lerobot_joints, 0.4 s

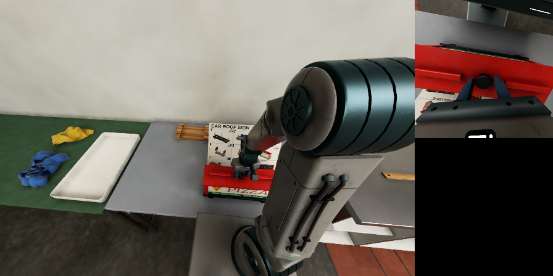R joints -27 9 -21 144 6 28 164, 345 34 177, 0 0 -100, -27 96 0, 45. Torso joints 591. Base. Camera 3 159 782, 68 8 -73, 11 -99 0
{"j1.pos": -26.8, "j2.pos": 8.5, "j3.pos": -21.1, "j4.pos": 144.3, "j5.pos": 6.5, "j6.pos": 27.9, "j7.pos": 164.3, "grip.pos": 41, "t1.pos": 591.0, "forward.pos": 0.0, "left.pos": 0.0, "turn_left.pos": 0.0}

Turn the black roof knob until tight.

{"j1.pos": -20.2, "j2.pos": 8.2, "j3.pos": -14.2, "j4.pos": 144.2, "j5.pos": 4.0, "j6.pos": 27.9, "j7.pos": 122.8, "grip.pos": 41, "t1.pos": 591.0, "forward.pos": 0.0, "left.pos": 0.0, "turn_left.pos": 0.0}
